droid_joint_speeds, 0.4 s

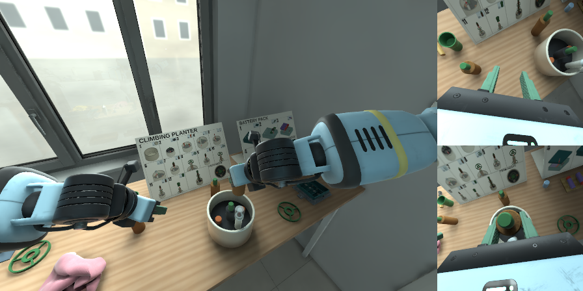R joints 140 30 -114 118 -115 58 80, 532 -64 241, 60 21 -77, 33 -94 0, 41. L joints 116 58 -95 135 -120 70 65, 466 187 184, 52 -18 -84, -31 -95 1, 45. Torso joints 433. Base. Camera 190 0 567, 86 0 -52, 0 -100 0

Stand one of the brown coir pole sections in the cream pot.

[0.08, 0.04, 0.08, 0.47, -0.06, 0.14, 0.27, 0.72, 0.00, 0.00, 0.00, -0.01, 0.00, 0.00, 0.00, 0.59, 0.001, 0.000, 0.000, 0.000]
